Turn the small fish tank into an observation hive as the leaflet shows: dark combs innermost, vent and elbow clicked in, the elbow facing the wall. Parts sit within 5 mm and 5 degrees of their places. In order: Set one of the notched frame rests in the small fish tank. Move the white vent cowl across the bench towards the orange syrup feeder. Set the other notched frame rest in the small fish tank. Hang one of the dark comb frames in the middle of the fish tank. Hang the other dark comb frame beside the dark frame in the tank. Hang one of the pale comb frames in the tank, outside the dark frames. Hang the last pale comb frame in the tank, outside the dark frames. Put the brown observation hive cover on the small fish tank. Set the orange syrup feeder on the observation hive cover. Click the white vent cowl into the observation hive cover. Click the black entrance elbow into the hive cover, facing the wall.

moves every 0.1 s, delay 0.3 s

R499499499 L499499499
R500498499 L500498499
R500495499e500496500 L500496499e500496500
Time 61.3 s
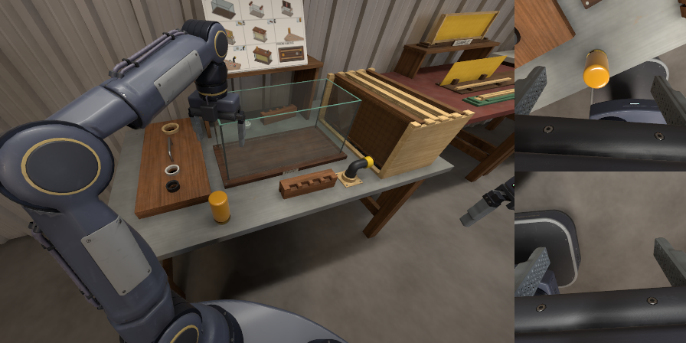C546 R626594301500600500597500477110e583536235 L475580359500600500597500476110e441537291

R500491499e500491500 L500492499e500491500
R499487499e500487500 L499487499e500487500
R499484499e500483500 L499483499e500484500
R499480499e500480500 L499480499e500481500
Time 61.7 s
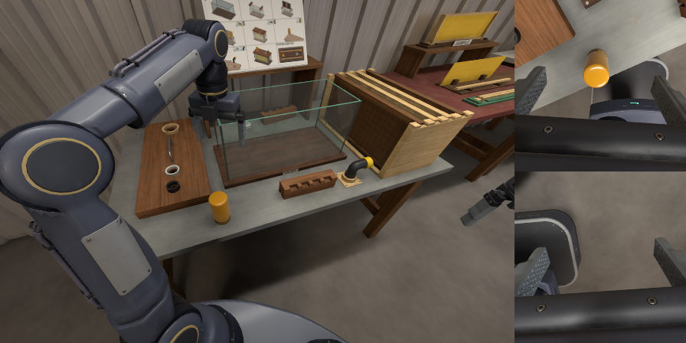C546 R626594301500600500597500477110e583536235 L475580359500600500597500476110e441537291

R500476499e500479501 L499476499e501479501
R500473499e500480501 L499473499e502480502
R499475500e501480501 L500475499e501480501
R499478500e501479500 L500479500e500479501
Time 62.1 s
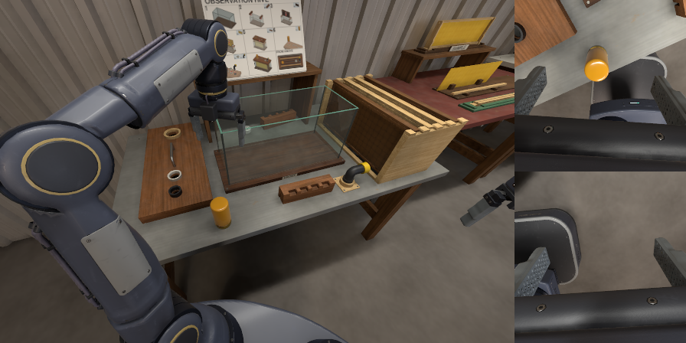C546 R626593301500600500597500477110e583536235 L474579359500600500597500476110e441537291

R499479499e500479500 L499479500e500479500
R499477499e500479500 L499478499e500479500
R500479499e500480500 L500479499e500480500
R500479499e500479501 L499479499e500479500
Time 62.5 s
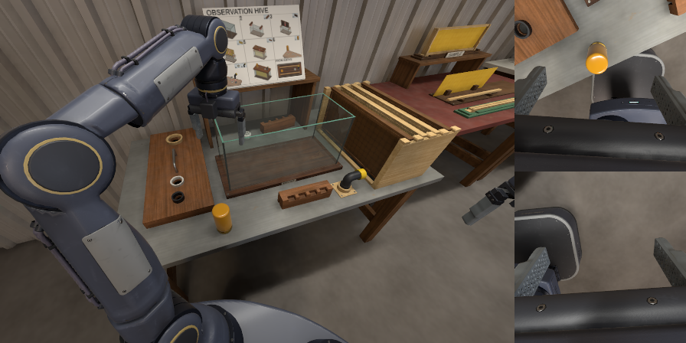C546 R626592301500600500597500477110e583536235 L474578359500600499597500476110e441537291

R499478500e500479501 L499478499e500479500
R499479499e500480500 L499479499e500480500
R500480499e500480500 L500480499e500480500
R500480499e500479500 L500480499e500479500
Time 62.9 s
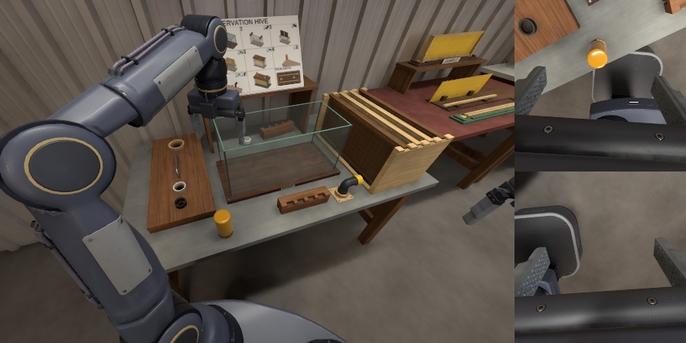C546 R626592301500600500597500477110e583536235 L474578359500600499597500476110e441537291

R499478499e500479500 L500478499e500479500
R499479499e500479500 L499479499e500479500
R499478499e500479501 L499478499e500479500
R500479499e500479501 L499479499e500479500
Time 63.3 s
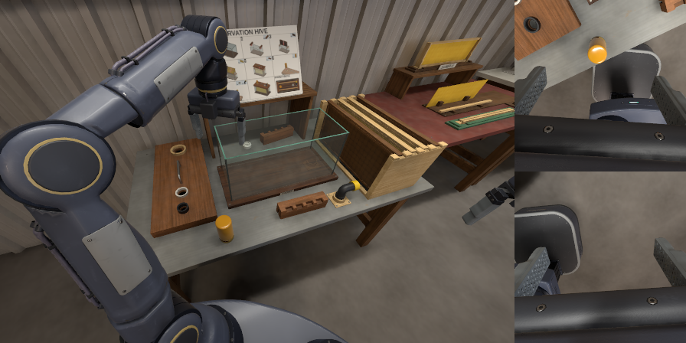C546 R626592301500600500597500477110e583536235 L475578359500600500597500476110e441537291

R500478499e500479500 L499478499e500479501
R499478499e500479500 L499478499e500479501
R499477499e500479500 L499478499e501479501
R499479499e500479500 L500479499e500479500
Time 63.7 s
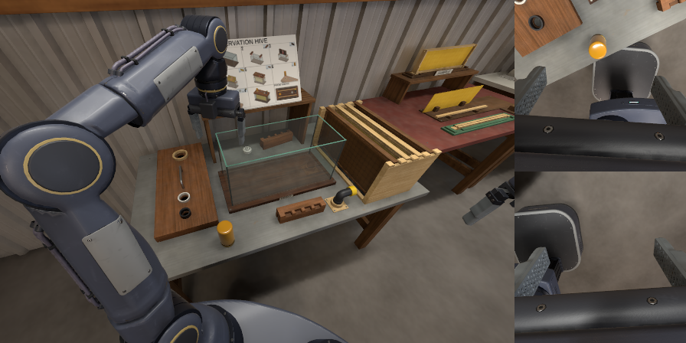C546 R626592301500600500597500477110e583536235 L475578359500600499597500476110e441537291

R499479499e500479501 L500479499e500479500
R500478499e500479501 L499479499e500479500
R499478499e501480500 L499479499e500479500
R499479499e501479500 L499478499e500479500
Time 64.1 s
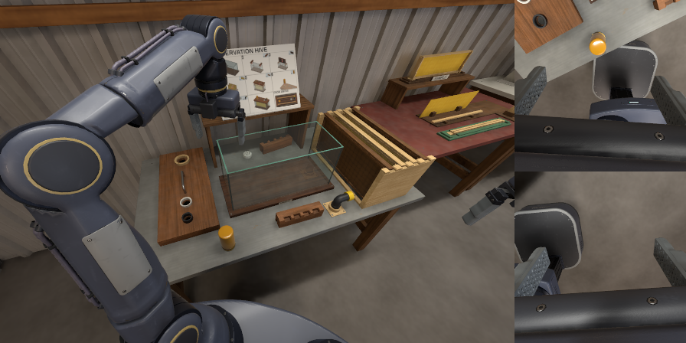C546 R626592301500600500597500477110e583536235 L475578359500600500597500476110e441537291

R500479499e500479501 L499478499e500479500
R500478499e500479501 L500478499e500479501
R499478499e500479500 L500479499e500479500
R499480499e500479500 L499481499e500479500
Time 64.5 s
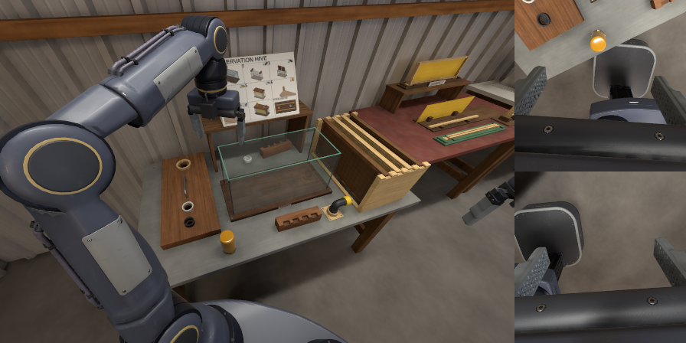C546 R626592301500600500597500477110e583536235 L474578359500600500597500476110e441537291

R499483499e500479500 L499484499e499479499
R499488499e500484500 L499488499e499484499
R499493499e500491500 L499492499e500491500
hold
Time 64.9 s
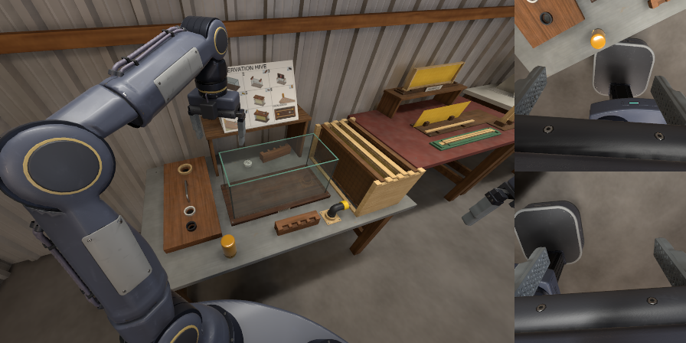C546 R626593301500600500597500477110e583536235 L475580359500600500597500476110e441537291

R500498499
hold
hold
hold
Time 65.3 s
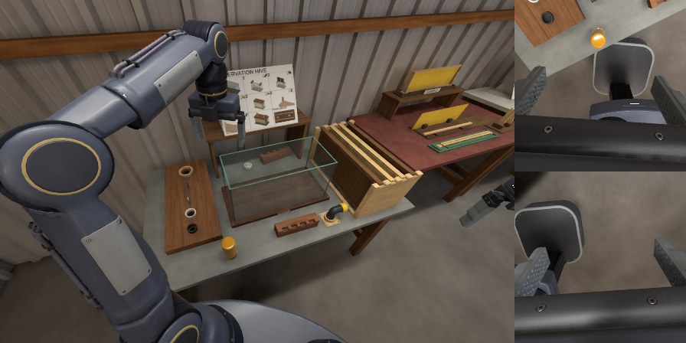C546 R626594301500600500597500477110e583536235 L474580359500600499597500476110e441537291

B502499501
B508495503
B517490507
B526485511
L502500501 B534480515
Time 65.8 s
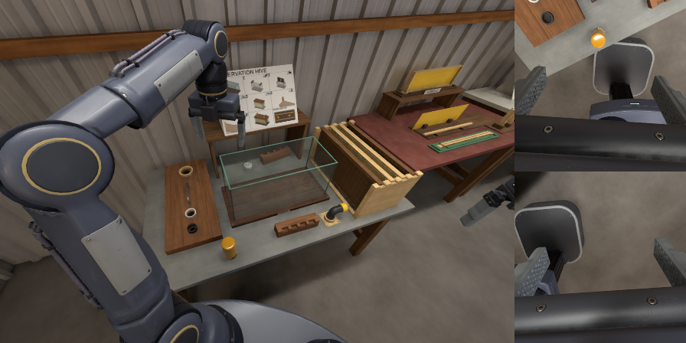C545 R626594301500600500597500477110e584536236 L475580360500600500597500476110e441537291

B540476517
B547473520
B552471522
B556468523
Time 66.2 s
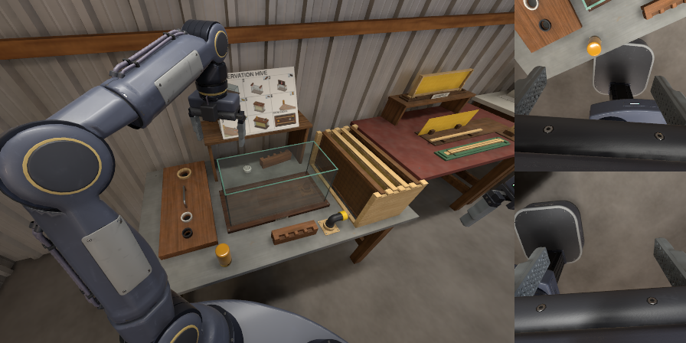C545 R626594301500600500597500477110e584536236 L475580360500600500597500476110e441537291

B558467524
B559466525
B559466525
B556468524
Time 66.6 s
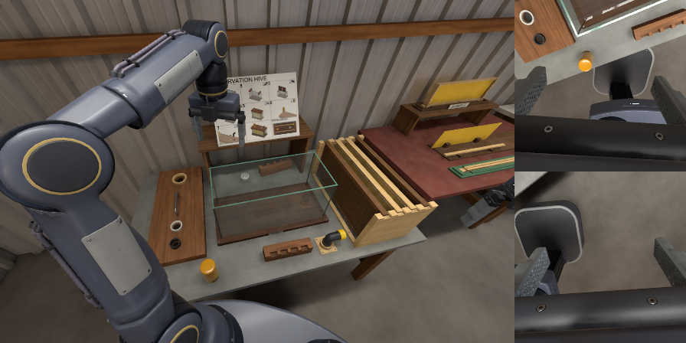C545 R626594301500600500597500477110e583536235 L475580359500600500597500476110e441537291

B554469523
B549472521
B544475519
R498499499 B537479516
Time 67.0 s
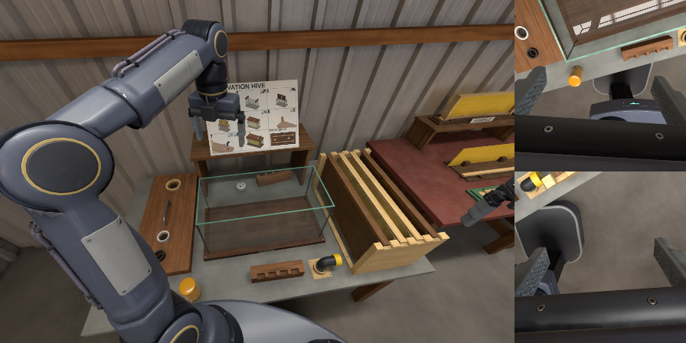C546 R626594301500600500597500477110e583536235 L474580359500600499597500476110e440537290

B528483512
B519488508
B511493505
hold
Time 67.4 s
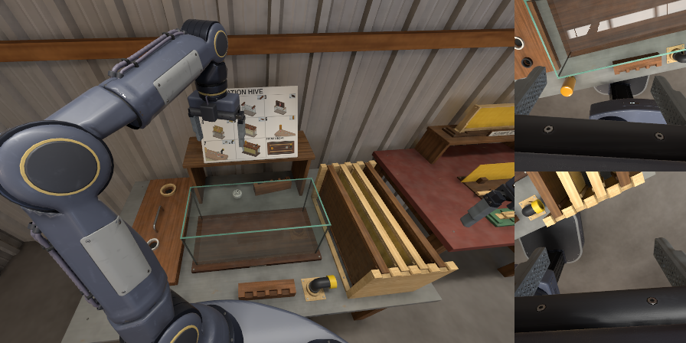C546 R626594300500600500597500477110e583536234 L474580359500600499597500476110e440537289

hold
B501500500
B502499501
B503498501
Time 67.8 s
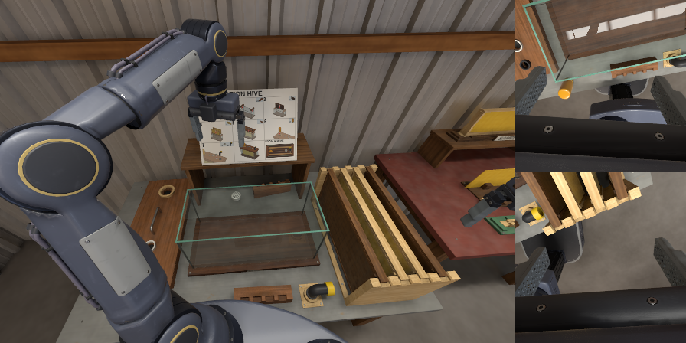C546 R626594300500600500597500477110e583536235 L474580359500600500597500476110e440537290

B504497501
B505497502
B505497502
B506497503
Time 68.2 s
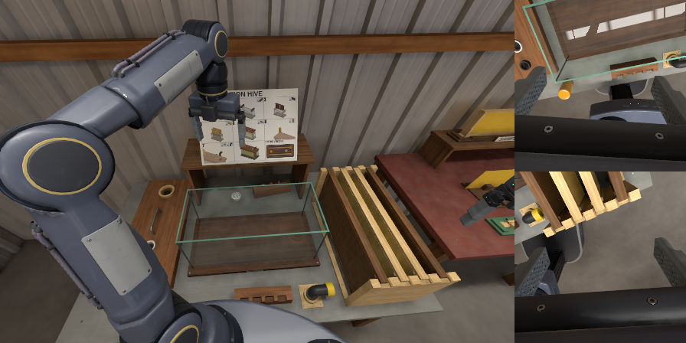C546 R626594301500600500597500477110e583536235 L475580359500600499597500476110e441537291

B507496503
B507496503
B507495503
B508495503
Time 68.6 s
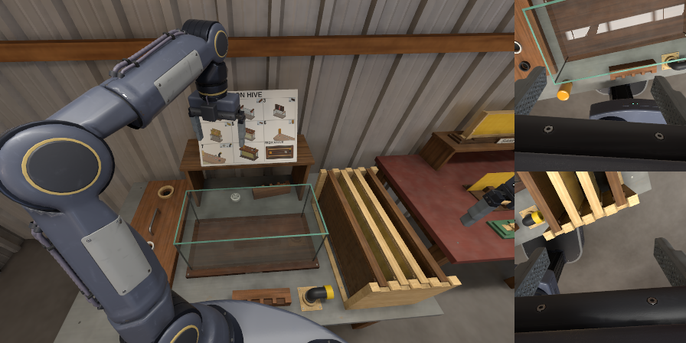C546 R626594301500600500597500477110e584536235 L475580359500600500597500476110e441537291

B509495504
B509495504
B509495504
B509495504
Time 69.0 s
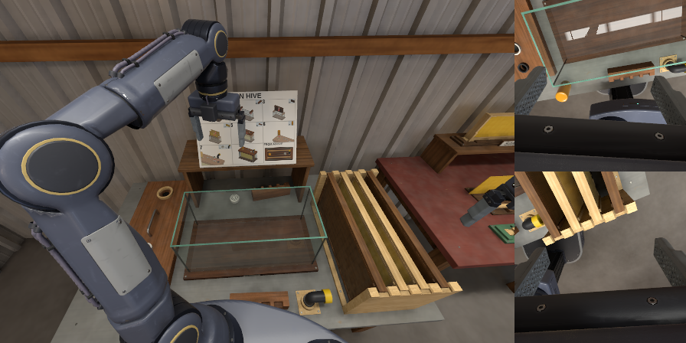C545 R626594301500600500597500477110e583536235 L475580359500600500597500476110e441537291

B509494504
B509494504
B509494504
B509495504
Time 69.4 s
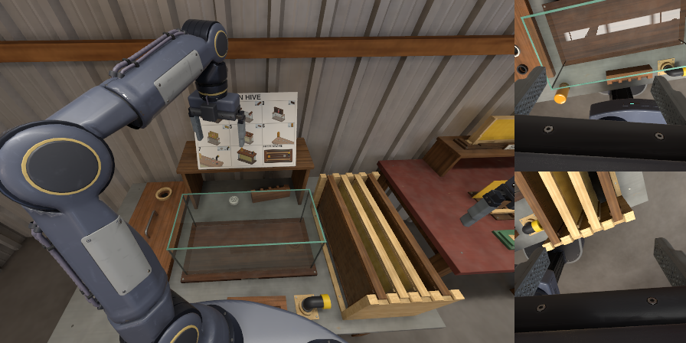C546 R626594301500600500597500477110e584536235 L475580359500600499597500476110e441537290

B509495504
B509495503
B509495503
B508495504
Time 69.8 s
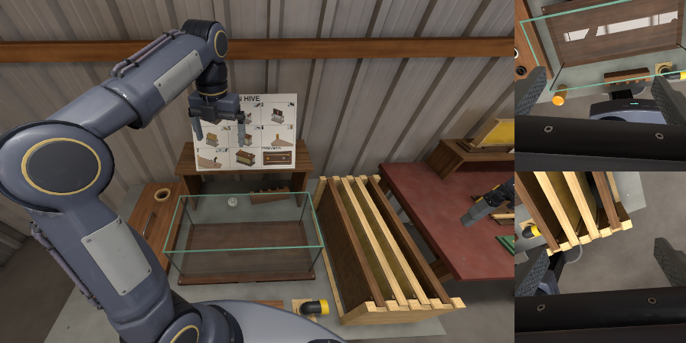C546 R626594301500600500597500477110e583536235 L475580359500600499597500476110e441537291

B507495504
B507496503
B507496502
B506496502
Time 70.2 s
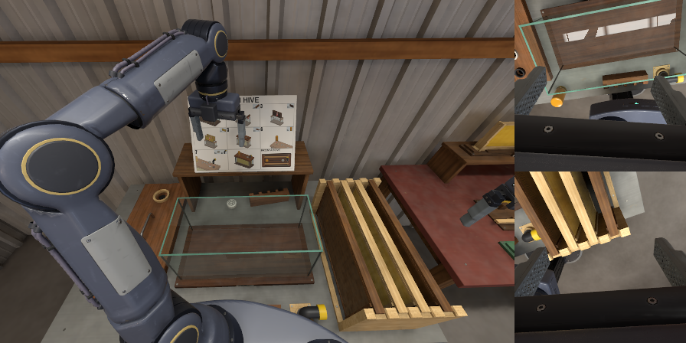C546 R626594301500600500597500477110e583536235 L475580359500600499597500476110e441537290

B505497503
B505497502
B504498502
B503498501
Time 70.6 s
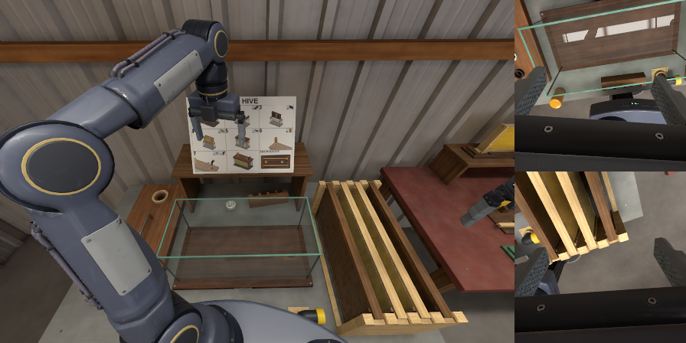C546 R626594301500600500597500477110e583536235 L475580359500600499597500476110e440537290

B502499501
hold
B501500500
hold
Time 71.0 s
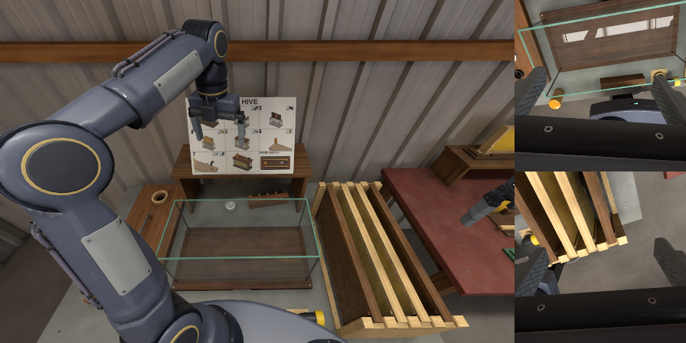C546 R626594301500600500597500477110e583536235 L475580359500600499597500476110e440537290

hold
hold
hold
hold
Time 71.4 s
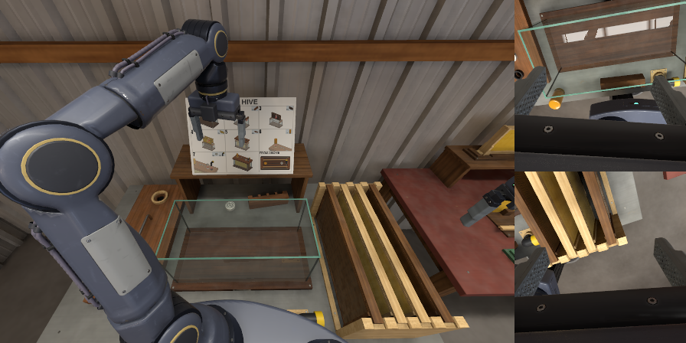C546 R626594301500600500597500477110e583536235 L475580359500600499597500476110e441537290

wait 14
R501511497500497500500 L490509500500494500460
R503523495500494500500 L479519502500487500460
R505534494500492500500 L472525503500483500460
R507541493500491500500 L470527504500482499500
R508544493501490500500 L469528504501481499460
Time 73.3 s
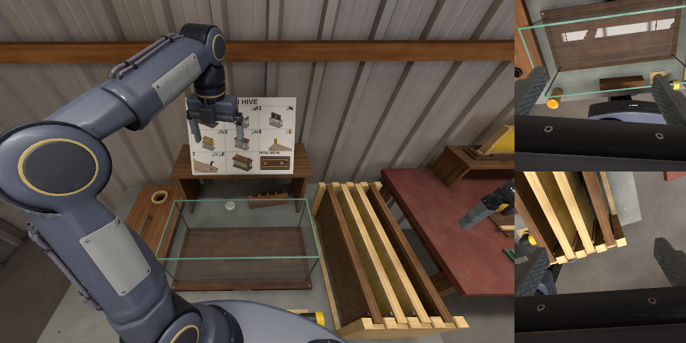C546 R627599300500600500598500481110e583536235 L471584360500600499599500485110e439537289

R507542493501490499500 L469529504501480500467
R505534494500491499500 L470529503500481500500
R504525495500494500500 L470529503500481500500
R502513497500497500500 L470529504501481500500
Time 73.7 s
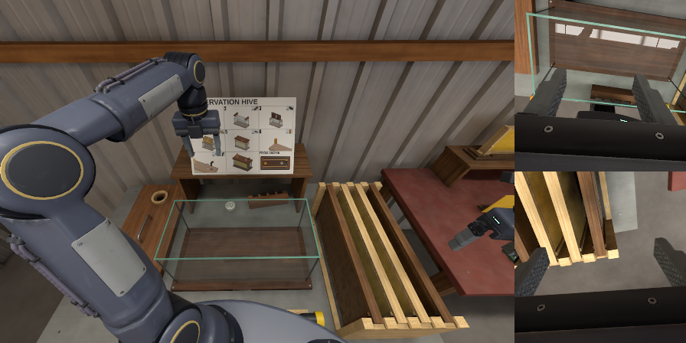C546 R630617298500600500600500495110e585537237 L458596362501600500599499514054e435537287

L470530503501481500500
R499499499 L471531503500481499500
L471532503500481499500
L471533503501481500500
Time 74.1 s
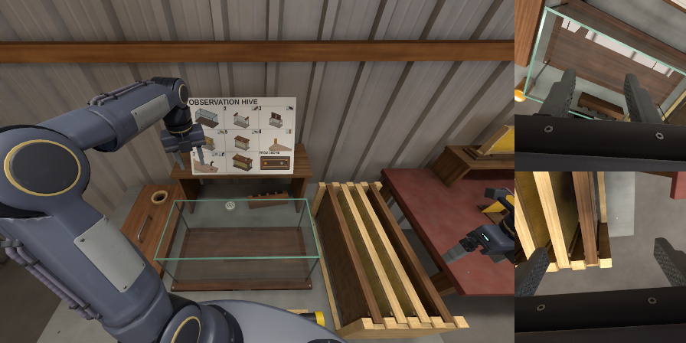C546 R632624296500600500600500501110e586537239 L445610364501600500591499541050e433538287

L471533502501481500500
L470534502501481499500
L470535502501481499500
L471536502501481499500
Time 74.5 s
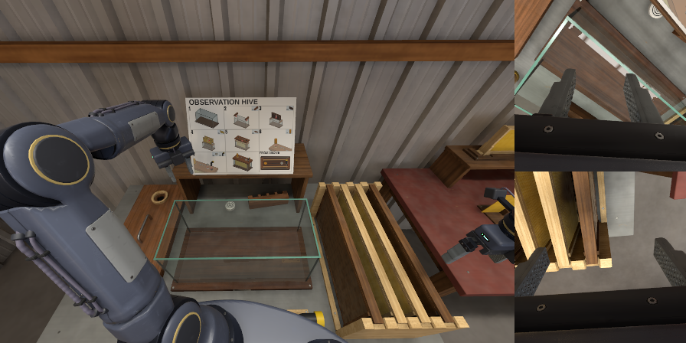C546 R631624296500600500600500501110e586537239 L433624366502600501576498565050e433539291

L473536502501481500500
L473538502501481500500
L475540502501481499500
L477543501501481499500
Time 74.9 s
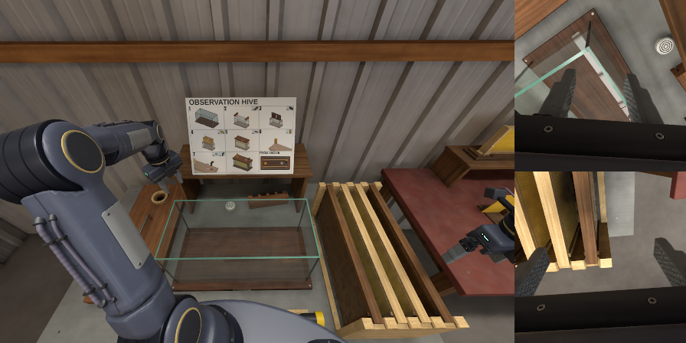C546 R631624296500600500600500501110e586537239 L420640367502600502554497584050e431543298

L480543502501481499500
L483544502501481499500
L485544503501482499500
L487546504501481499500
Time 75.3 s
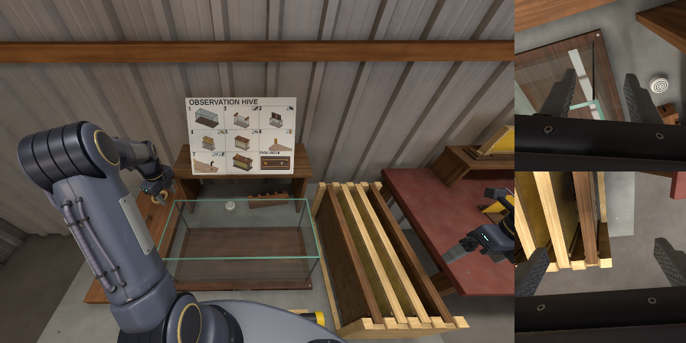C546 R631624296500600500600500501110e586537239 L411659368503600504527496596050e429550309

L489547506500481499500
L490546509499481499500
L491544512499481499500
L493541514498482499500
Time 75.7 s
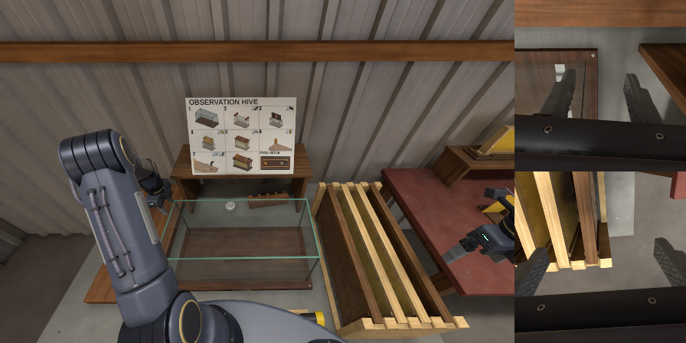C546 R631624296500600500600500501110e586537239 L405679370503600505499495600050e426562320

L497534515497484499500
L507521511498486497500
L517508507500487494500
L522502505500487492500
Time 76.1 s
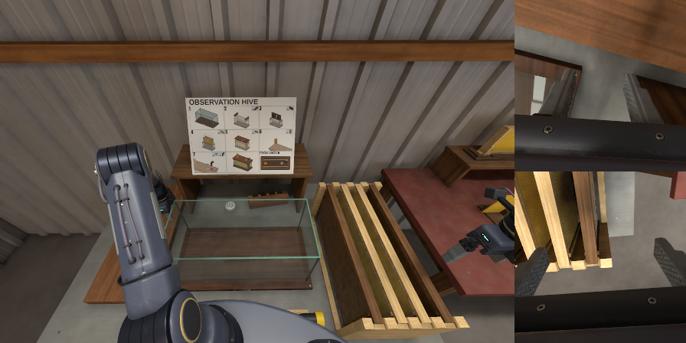C546 R631624296500600500600500501110e586537239 L402696376504600502473500596050e426578331

L521501506500486491500
L518501507500484492500
L515500507500482494500
L513499505499481497500
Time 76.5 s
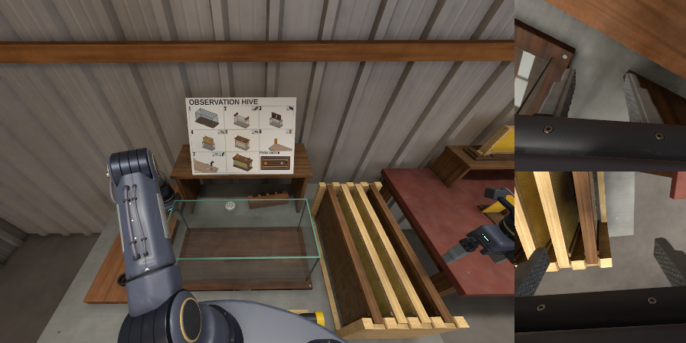C546 R631624296500600500600500501110e586537239 L410699379514599503454504589050e426581333

L511498503499481498500
L509498503499481499500
L507498502499482500500
L505499501500489500500
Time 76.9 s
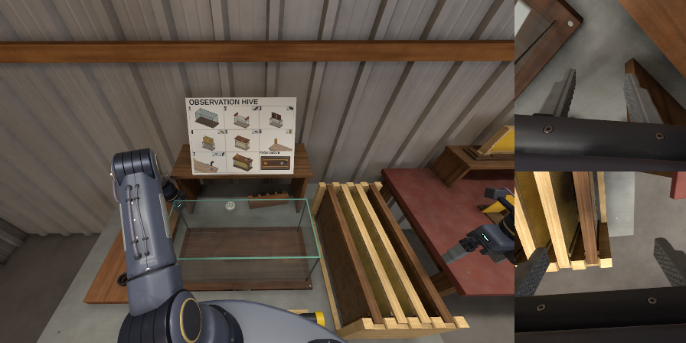C546 R631624296500600500600500501110e586537238 L416699382519598506432509573050e428581334

hold
L500499499500500500500
hold
hold
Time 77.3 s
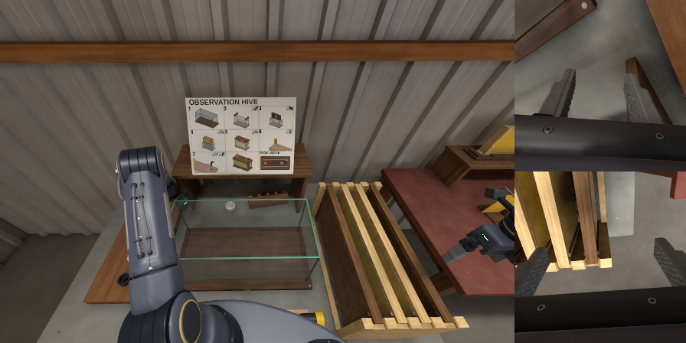C546 R631624296500600500600500501110e586537238 L418699383518598509420509560050e431580334

hold
hold
R500499498 L500499498
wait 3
L503499500499492501500
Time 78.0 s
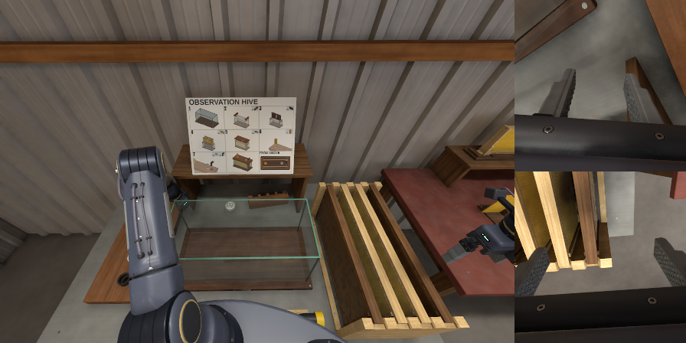C546 R631624296500600500600500501110e586537238 L418699383518598508421509560050e431580334

L506498500498484502500
L509497498498482504500
L510497496497484505500
L515498496497489507500
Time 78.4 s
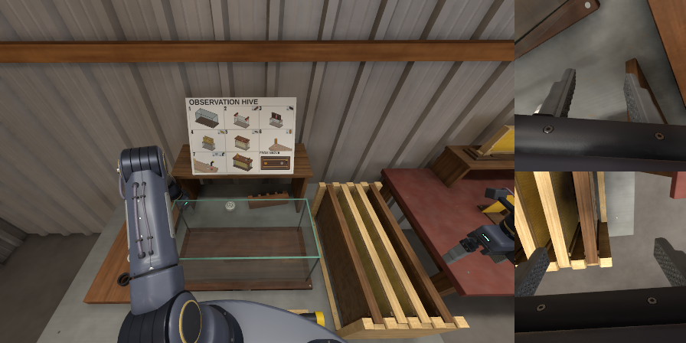C546 R631624296500600500600500501110e586537238 L419699383516598509414509551050e434579335

L519500497498495508500
L521500500500500507500
L521500503502503506524
L523501505504507504500
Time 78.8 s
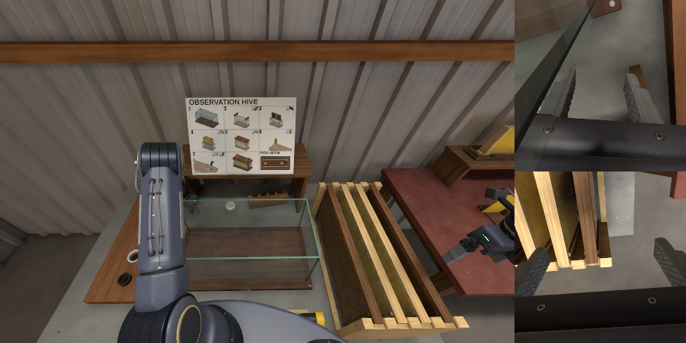C546 R631624296500600500600500501110e586537238 L425698382505600507407502535050e446577336

L524501505504510503500
L525501506504512502500
L527501506503513502500
L525500506503512502500
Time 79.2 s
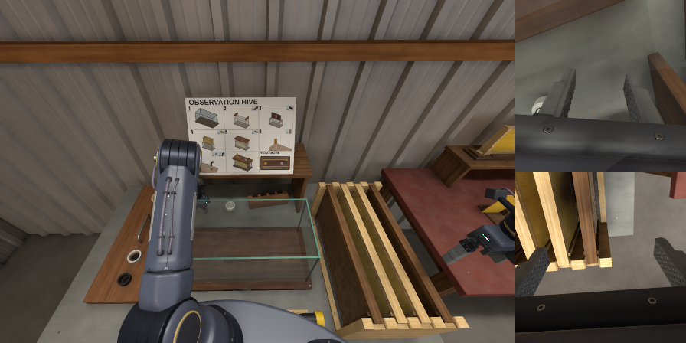C546 R631624296500600500600500501110e586537238 L435699384499599512410494543051e455576336

L525500506504512502500
L524500505504512502500
L525500505503512502500
L523500505503511502500
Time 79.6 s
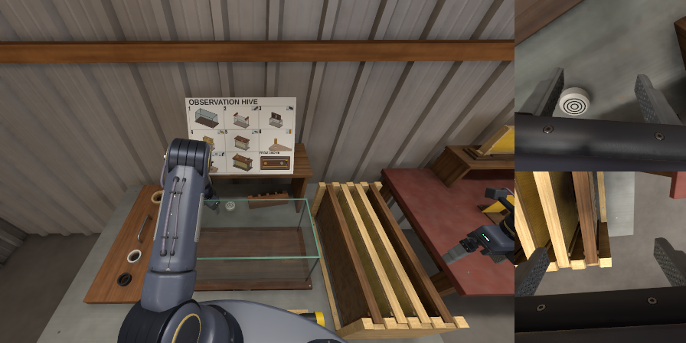C546 R631624296500600500600500501110e586537238 L446699387498599517420489559074e460576336

L524500505503512502500
L523500505503511502500
L523500505503511502500
L524501506504512503500
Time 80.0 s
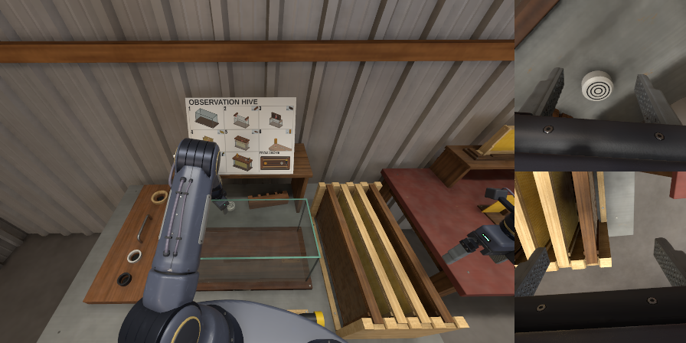C546 R631624296500600500600500501110e586537238 L456700389499598521432483571074e466576335

L525502507504512503500
L526503508505512502500
L526504510506513502500
L527506513506513502500
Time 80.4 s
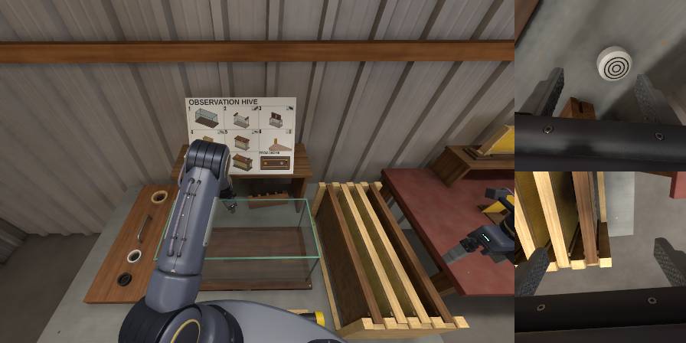C546 R631624296500600500600500501110e586537238 L467700392499596527446477581074e472577335

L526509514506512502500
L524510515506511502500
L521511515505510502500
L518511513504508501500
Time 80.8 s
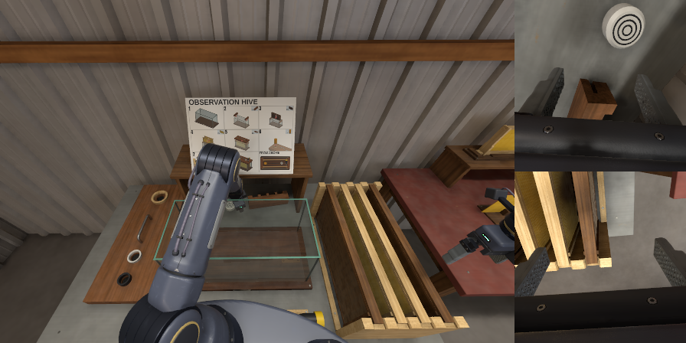C546 R631624296500600500600500501110e586537238 L479703397501594535463468587074e477581336

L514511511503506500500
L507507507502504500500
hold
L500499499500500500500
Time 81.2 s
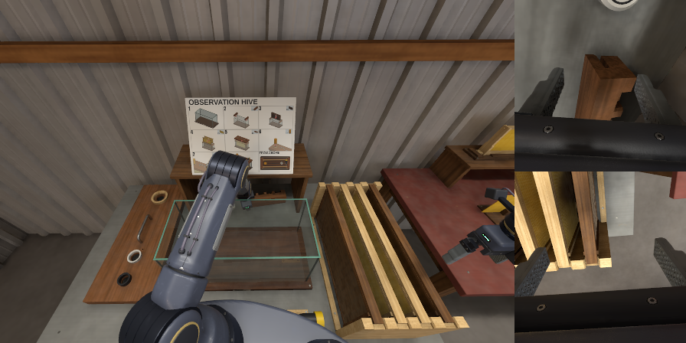C546 R631624296500600500600500501110e586537238 L487708403504592540475463589074e481589337

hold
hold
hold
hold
